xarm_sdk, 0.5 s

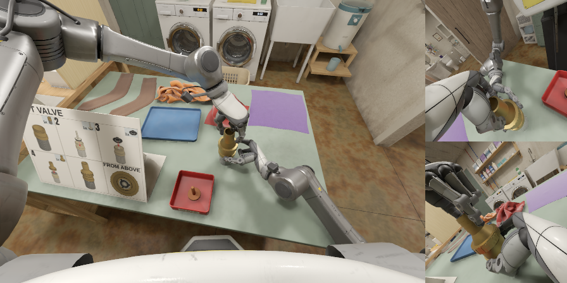R 465 -70 76, 25 92 -31, 97 -26 0, 56, tips 13 18 134, 25 89 138, 7 92 135, -11 46 61. L 469 -68 160, 0 1 -100, 56 83 1, 27, tips 14 -21 134, 17 -81 136, 7 -47 80, -11 -43 71. Camera 128 -2 592, 59 -2 -80, -3 -100 0
right.set_servo_cartesian([464.9, -69.7, 76.4, 179.9, -72.0, 74.9])
right.set_gripper_position(462)
right.move_thumb(13.3, 18.1, 133.8)
right.move_index(25.4, 89.4, 138.5)
right.move_middle(7.5, 91.8, 134.9)
right.move_ring(-11.2, 46.3, 60.5)
left.set_servo_cartesian([468.6, -68.4, 159.8, 179.6, -0.3, 146.2])
left.set_gripper_position(220)
left.move_thumb(13.7, -20.9, 133.9)
left.move_index(16.5, -80.7, 135.6)
left.move_middle(6.9, -47.1, 80.2)
left.move_ring(-11.0, -43.5, 71.1)

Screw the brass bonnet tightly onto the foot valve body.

right.set_servo_cartesian([464.9, -70.0, 77.1, 180.0, -72.1, 74.9])
right.set_gripper_position(340)
right.move_thumb(11.3, 62.0, 118.8)
right.move_index(25.4, 81.5, 138.4)
right.move_middle(6.0, 59.9, 124.0)
right.move_ring(-11.2, 45.8, 60.5)
left.set_servo_cartesian([468.4, -68.7, 159.7, 180.4, -0.3, 146.5])
left.set_gripper_position(169)
left.move_thumb(14.7, -24.9, 133.9)
left.move_index(16.6, -75.5, 135.6)
left.move_middle(6.9, -47.2, 80.3)
left.move_ring(-10.3, -44.2, 70.9)
